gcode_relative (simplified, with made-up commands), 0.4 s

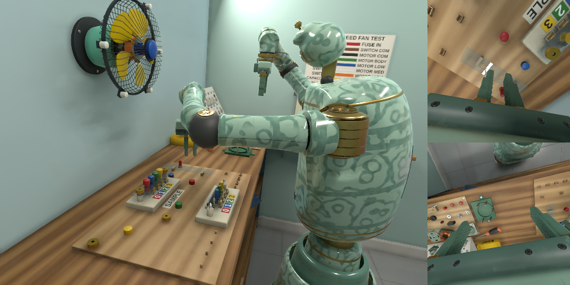R 333 -250 322, 0 0 -100, 0 100 0, 110. L 548 28 106, 0 0 -100, 90 43 0, 20. Base. Camera 250 873 426, 23 -93 -30, -96 -26 6

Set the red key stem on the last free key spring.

T2 G91 G1 X54.0 Y-58.0 Z-22.9 A0.0 B0.2 C-5.2 S19.8
